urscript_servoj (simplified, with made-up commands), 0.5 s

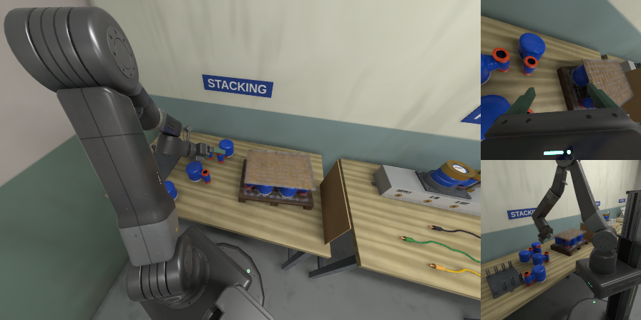R joints 44 34 102 108 -46 72, 289 -403 194, -24 -72 -65, -79 -24 56, 105. Torso joints 443. Base. Head -53 49. Camera -122 -64 751, 39 -52 -76, -80 -60 0
servoj([0.7612, 0.5966, 1.7724, 1.8890, -0.8108, 1.2494])
rq_move(12)
set_torso([0.443])
set_base([0.000, 0.000, 0.0000])
set_head([-0.9249, 0.8561])

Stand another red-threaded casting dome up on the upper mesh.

servoj([0.6381, 0.7259, 1.5717, 2.0390, -0.8752, 1.5574])
set_base([0.000, 0.000, 0.0002])
